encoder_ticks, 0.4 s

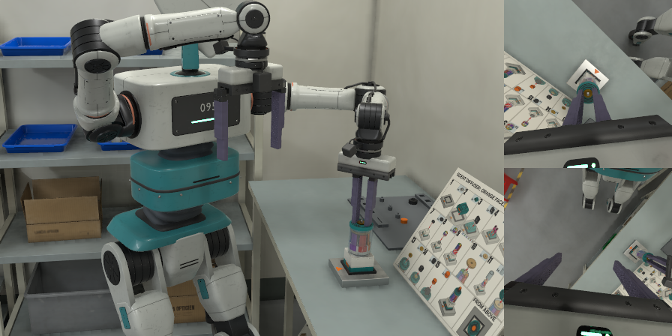R joints 133 22 -104 84 -51 98 -120, 431 -93 1166, 0 0 -100, 0 100 0, 128. L joints 88 50 -84 103 90 -95 162, 458 240 933, 0 0 -100, -95 -32 0, 21. Torso joints 347. Base. Camera 1350 -830 1514, -74 60 -31, 62 78 1
3560,2299,869,3002,1465,3166,681,128,3052,2622,1091,3224,3075,971,3888,21,347,0,0,2048

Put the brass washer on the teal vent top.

3560,2299,869,3002,1465,3166,680,128,3051,2622,1091,3224,3074,972,3888,36,347,0,0,2048
